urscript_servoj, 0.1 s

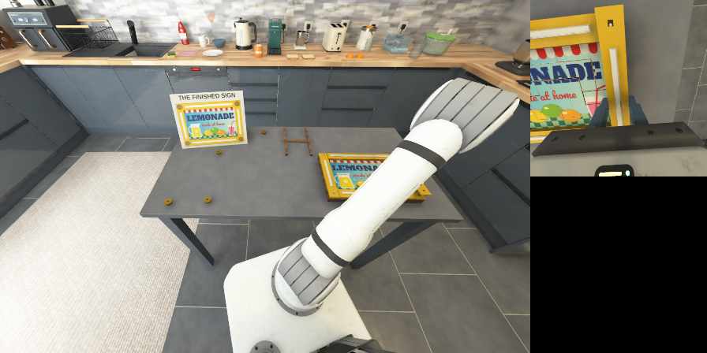R joints 70 37 82 -1 62 -51, 258 -575 61, -3 1 -100, -33 -94 0, 35. Torso joints 448. Base. Head -18 50. Camera -3 126 595, 61 -20 -77, -31 -95 0
servoj([1.2300, 0.6513, 1.4320, -0.0260, 1.0820, -0.8815])
rq_move(174)
set_torso([0.448])
set_base([0.000, 0.000, 0.0000])
set_head([-0.3108, 0.8740])

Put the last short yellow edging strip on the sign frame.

servoj([1.2304, 0.6543, 1.4360, -0.0258, 1.0738, -0.8821])
rq_move(197)
set_base([0.000, 0.000, 0.0002])
